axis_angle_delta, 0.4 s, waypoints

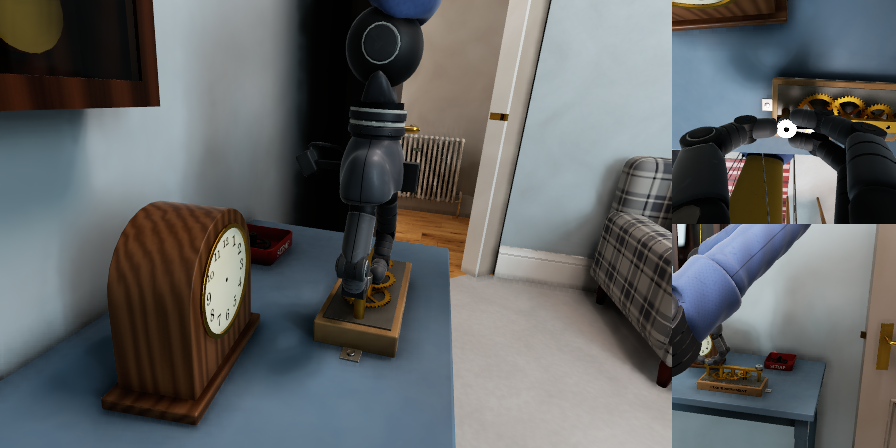R 583 -11 80, 0 0 -100, 16 -99 0, 12, tips 0 -18 158, 15 16 159, -15 16 159. Base. Camera 443 401 299, 38 -87 -32, -91 -42 7

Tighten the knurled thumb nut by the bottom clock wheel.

position: 0.2 0.0 0.0; rotation: 0.01 -0.01 -1.00 44.5; gripper: 0.0; thumb: 0.0 0.6 -0.2; index: 0.0 -0.4 -0.1; middle: 0.0 -0.4 -0.1
base: 0.0 0.0 0.0
